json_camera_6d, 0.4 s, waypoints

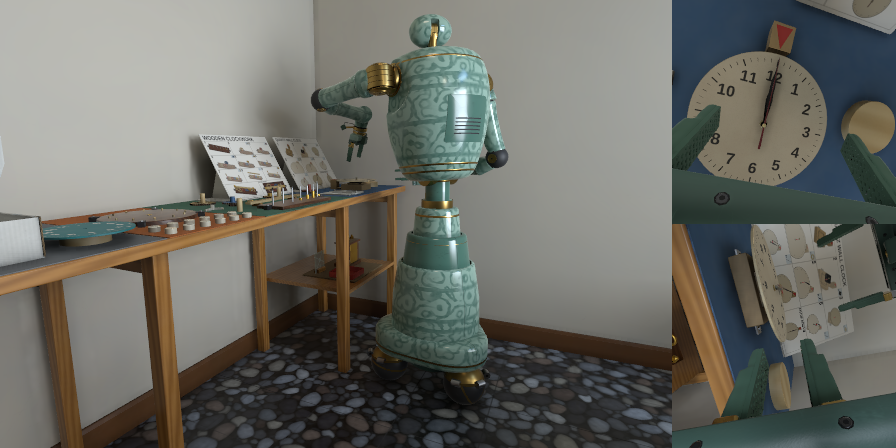R 305 -244 2078, -95 2 30, -7 -99 -14, 30. L 91 -335 2100, -18 89 42, 46 -30 84, 110. Base. Camera 983, -2 -99 -17
{"right": {"position": [0.305, -0.244, 2.078], "rotation": [-0.295, 0.154, -0.943, -0.068, -0.988, -0.140], "gripper": 0.030}, "left": {"position": [0.091, -0.335, 2.100], "rotation": [-0.871, -0.347, 0.349, 0.456, -0.304, 0.836], "gripper": 0.110}, "base": [0.000, 0.000, 0.000]}

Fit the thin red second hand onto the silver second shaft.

{"right": {"position": [0.305, -0.244, 2.078], "rotation": [-0.296, 0.154, -0.943, -0.069, -0.988, -0.140], "gripper": 0.030}, "left": {"position": [0.088, -0.355, 2.100], "rotation": [-0.855, -0.413, 0.315, 0.465, -0.337, 0.819], "gripper": 0.110}, "base": [0.000, 0.000, 0.000]}
